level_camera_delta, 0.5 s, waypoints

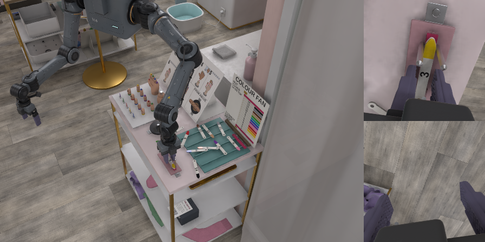R -838 1400 1386, 0 100 0, -86 0 51, 94. L -60 1284 1018, 0 100 0, -87 0 -49, 24. Base. Camera 2097, 0 71 70, 100 0 0

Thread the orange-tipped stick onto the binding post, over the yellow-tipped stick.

R500500500 L526481510498533498500 B500500500
